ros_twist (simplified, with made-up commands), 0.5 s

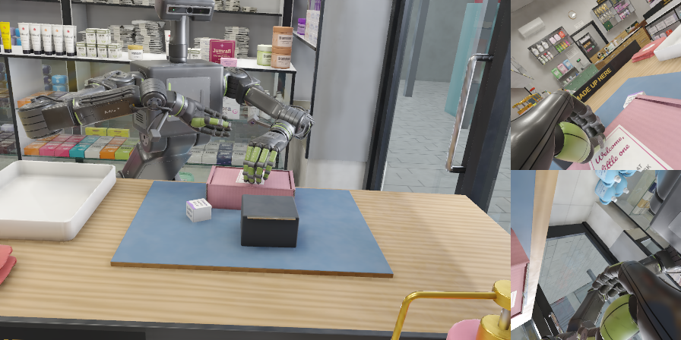R 413 -48 1026, 62 77 -16, -71 46 -52, 60, tips 15 9 124, 21 84 125, 4 84 125, -12 85 122, -28 87 109. L 600 -89 952, 22 -46 -86, -40 76 -51, 0, tips 17 -43 122, 21 -57 126, 4 -58 125, -13 -58 121, -27 -60 109. Base. Camera 1417 -691 1357, -75 56 -35, 58 81 6

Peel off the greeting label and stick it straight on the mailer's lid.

right_twist: {linear: {x: 0.002, y: -0.002, z: -0.001}, angular: {x: 0.00, y: 0.00, z: 0.00}}
right_gripper: {position: 0.060}
right_thumb: {thumb_x: 0.000, thumb_y: 0.000, thumb_z: 0.000}
right_index: {index_x: 0.000, index_y: 0.000, index_z: 0.000}
right_middle: {middle_x: 0.000, middle_y: 0.000, middle_z: 0.000}
right_ring: {ring_x: 0.000, ring_y: 0.000, ring_z: 0.000}
right_little: {little_x: 0.000, little_y: 0.000, little_z: 0.000}
left_twist: {linear: {x: 0.001, y: -0.002, z: 0.029}, angular: {x: 0.00, y: 0.00, z: 0.00}}
left_gripper: {position: 0.014}
left_thumb: {thumb_x: -0.004, thumb_y: 0.016, thumb_z: 0.005}
left_index: {index_x: 0.000, index_y: 0.000, index_z: 0.000}
left_middle: {middle_x: 0.000, middle_y: 0.000, middle_z: 0.000}
left_ring: {ring_x: 0.000, ring_y: 0.000, ring_z: 0.000}
left_little: {little_x: 0.000, little_y: 0.000, little_z: 0.000}
cmd_vel: {linear: {x: 0.000, y: 0.000}, angular: {z: 0.000}}
